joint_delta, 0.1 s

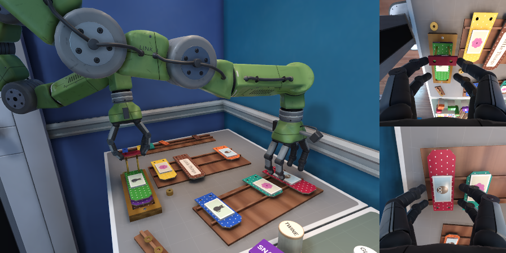R joints 5 39 26 19 149 101 -37, 654 -248 46, 0 0 -100, -100 -1 0, 64, tips 18 -40 147, 18 40 146, -18 40 147, -18 -40 146. L joints -35 -53 69 94 143 132 -19, 278 4 107, -3 -21 -98, 99 -15 1, 53, tips 18 34 147, 18 -35 147, -18 -32 146, -18 31 146. Torso joints 747. Base. Camera 127 -638 386, 46 83 -31, 87 -50 -5

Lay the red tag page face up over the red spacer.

R499503484503509481504492t500504500i500494500m500494500r500506500 L498505484501510484510485t500498500i500502500m500500500r500500500 B500500500
